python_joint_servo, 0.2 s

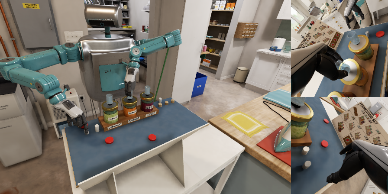R joints 77 73 -76 109 83 -52 0, 486 -311 1018, 0 0 -100, 82 57 0, 56, tips 15 0 125, 15 97 126, 6 44 74. L joints 117 23 -105 123 66 -59 75, 403 -14 1087, 0 -1 -100, -81 58 -1, 28, tips 15 -24 125, 21 -67 125, 4 -67 125. Torso joints 354. Base. Camera 1086 -331 1480, -74 46 -49, 51 86 4
right.servo_j([1.343, 1.271, -1.322, 1.899, 1.455, -0.902, 0.008])
right.gripper.move(0.056)
right.move_thumb(0.015, 0.000, 0.125)
right.move_index(0.015, 0.097, 0.126)
right.move_middle(0.006, 0.044, 0.074)
left.servo_j([2.040, 0.398, -1.841, 2.144, 1.153, -1.024, 1.316])
left.gripper.move(0.028)
left.move_thumb(0.015, -0.024, 0.125)
left.move_index(0.021, -0.067, 0.125)
left.move_middle(0.004, -0.067, 0.125)
torso.move(0.354)
base.move(0.000, 0.000, 0.000)

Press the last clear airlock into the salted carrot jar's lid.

right.servo_j([1.287, 1.317, -1.345, 2.030, 1.366, -0.850, 0.105])
right.gripper.move(0.042)
right.move_thumb(0.015, 0.010, 0.125)
right.move_index(0.015, 0.086, 0.126)
right.move_middle(0.006, 0.044, 0.075)
left.servo_j([2.051, 0.400, -1.831, 2.139, 1.176, -1.027, 1.304])
left.gripper.move(0.030)
left.move_thumb(0.015, -0.023, 0.124)
left.move_middle(0.004, -0.070, 0.125)
